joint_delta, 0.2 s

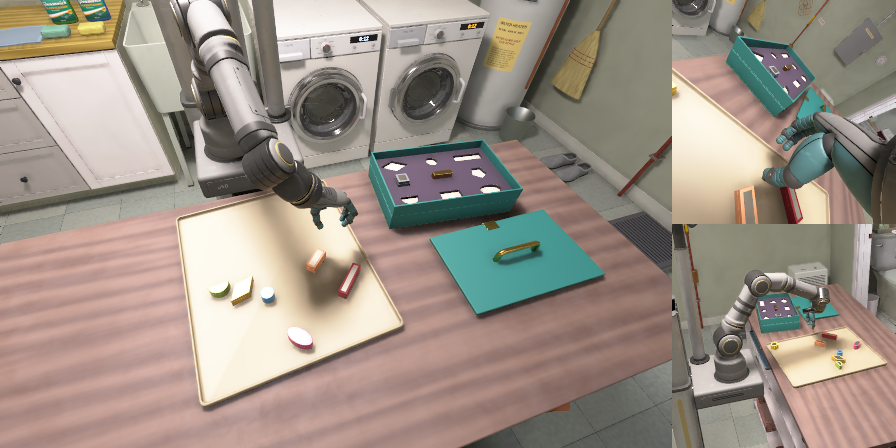R joints -5 26 5 93 41 61 -99, 476 176 957, -2 1 -100, 3 100 1, 36, tips 13 15 105, 20 64 105, 5 64 105. Torso joints 523. Base. Camera 901 40 1478, -61 21 -76, 30 95 2

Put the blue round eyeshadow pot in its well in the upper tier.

R562570482418482568429501t500500500i500501500m500500500 B500500500
